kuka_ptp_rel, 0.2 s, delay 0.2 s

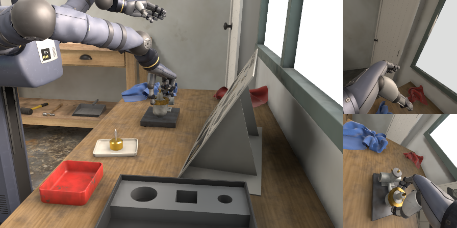R joints 107 39 -114 101 98 -38 3, 553 -82 90, 1 0 -100, 56 83 0, 53, tips 14 12 124, 24 80 126, 6 80 126, -10 43 56, -22 41 51. L joints -24 133 49 142 55 -93 172, 489 242 346, 86 -15 -50, -30 -93 -23, 96, tips 15 12 123, 21 -106 124, 4 -106 125, -13 -107 122, -28 -104 102. Torso joints 572. Base. Camera 719 -1100 396, -12 94 -33, 99 13 1

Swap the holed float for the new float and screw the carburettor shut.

R: PTP_REL {A1 -0.98, A2 -0.27, A3 1.14, A4 -1.49, A5 2.17, A6 -1.60, A7 -3.87}
R: GRIP(38.2)
R: SET_thumb({thumb_x -0.1, thumb_y -1.2, thumb_z -0.2})
L: PTP_REL {A1 -0.10, A2 0.15, A3 0.03, A4 -0.10, A5 0.02, A6 0.01, A7 0.04}
